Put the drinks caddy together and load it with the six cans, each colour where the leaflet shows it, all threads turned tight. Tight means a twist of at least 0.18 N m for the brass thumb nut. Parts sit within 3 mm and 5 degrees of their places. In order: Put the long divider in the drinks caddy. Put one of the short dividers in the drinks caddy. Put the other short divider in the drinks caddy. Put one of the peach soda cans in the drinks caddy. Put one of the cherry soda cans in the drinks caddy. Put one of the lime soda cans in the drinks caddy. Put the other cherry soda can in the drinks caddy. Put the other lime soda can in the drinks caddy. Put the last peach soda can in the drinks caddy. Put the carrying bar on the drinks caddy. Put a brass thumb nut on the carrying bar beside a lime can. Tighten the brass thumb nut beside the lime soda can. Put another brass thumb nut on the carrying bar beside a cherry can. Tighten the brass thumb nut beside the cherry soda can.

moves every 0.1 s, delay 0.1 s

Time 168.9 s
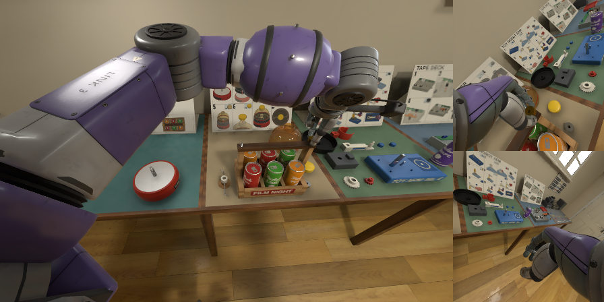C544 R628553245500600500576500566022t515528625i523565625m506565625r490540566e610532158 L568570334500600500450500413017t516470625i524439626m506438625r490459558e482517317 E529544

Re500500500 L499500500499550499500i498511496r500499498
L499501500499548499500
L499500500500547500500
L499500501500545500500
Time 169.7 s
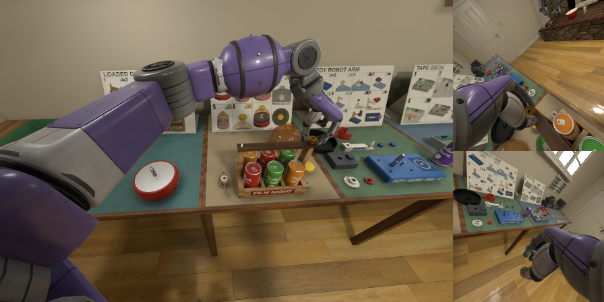C544 R628554245500600500576500566022t515528625i523565625m506565625r490540566e610532158 L567570334500600500404500530018t516470625i524438626m506437625r490458556e475530320 E529544

L500501500t500502500i500499500m500498500
L500501500500495500500t499502500i500498500m500497500e493497501
L500501500500482500500t500503500i500498500m500497500e484493505
L499500500500478500500t500506500i499491500m500493500r500501504
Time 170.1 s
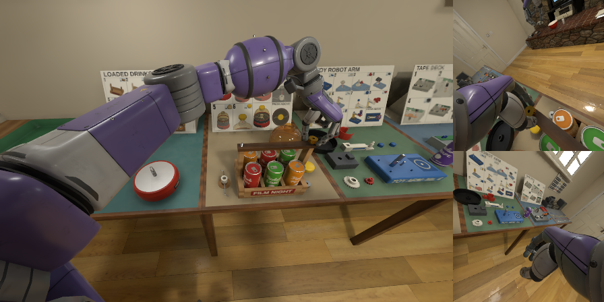C544 R628554245500600500576500566022t515528625i523565625m506565625r490540566e610532158 L568571334500600500407500537023t515473625i525436626m506434626r490458556e479531319 E529544

L500500499500481500500t500504500i499493499m500495500r500501505
L500499500500483500500r500501505
L500500500500485500500r500501506
L500501500500485500500
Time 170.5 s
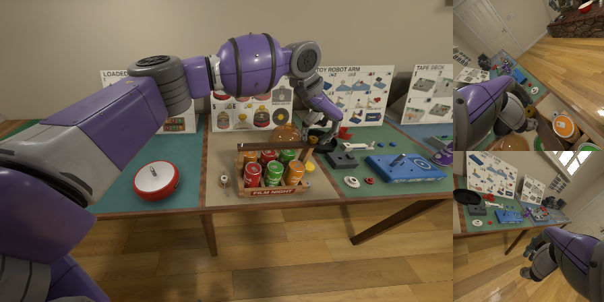C544 R628553245500600500576500566022t515528625i523565625m506565625r490540566e610532158 L567570334500600500400500510033t515477625i524429625m506429626r490459561e473528321 E529544

L501500500500485499500
L500500500500483499500
L500500500500473500500r500500501
L500500500500461501500e502480498
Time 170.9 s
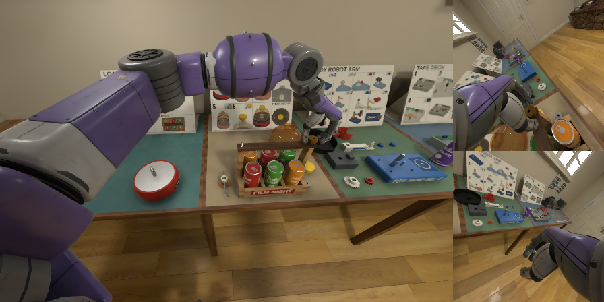C544 R628553245500600500576500566022t515528625i523565625m506565625r490540566e610532158 L567571334501600500401501485034t515477625i524429625m506429626r490460565e470526321 E529544

L501499500500454500500
L501499500500451500500e519482494
L501500500500450500500
L501500500500449500500e535487488
